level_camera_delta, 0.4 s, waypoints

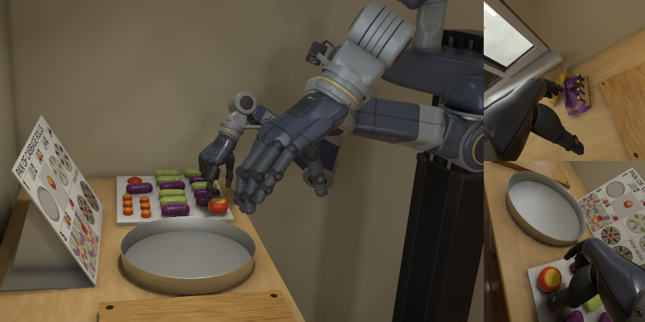R -30 587 1495, 0 100 0, -57 0 -82, 47, tips 15 4 124, 15 89 126, 6 44 74, -10 40 67, -22 39 60. L 69 289 724, 0 100 0, 91 0 42, 96, tips 15 12 123, 21 -106 124, 4 -106 125, -13 -107 122, -28 -104 102. Base. Camera 675, 2 32 95, 100 -5 0

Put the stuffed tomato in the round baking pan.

R499549502500500501501t500499500i500500500m500500499r500500500l501500500 L500500500500500500500 B500500500
